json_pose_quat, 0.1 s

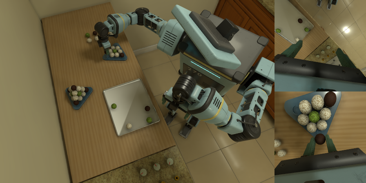R 236 -662 74, 0 0 -100, 40 91 0, 33. L 431 -3 326, 0 0 -100, 0 100 0, 110. Base. Camera 813 77 1151, -37 -29 -88, -62 79 -1
{"right": {"position": [0.236, -0.662, 0.074], "rotation": [0.001, -0.207, -0.978, 0.000], "gripper": 0.033}, "left": {"position": [0.431, -0.003, 0.326], "rotation": [0.001, 0.001, -1.000, -0.001], "gripper": 0.110}, "base": [0.000, 0.000, 0.000]}

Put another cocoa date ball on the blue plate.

{"right": {"position": [0.234, -0.666, 0.073], "rotation": [-0.001, -0.202, -0.979, 0.003], "gripper": 0.032}}
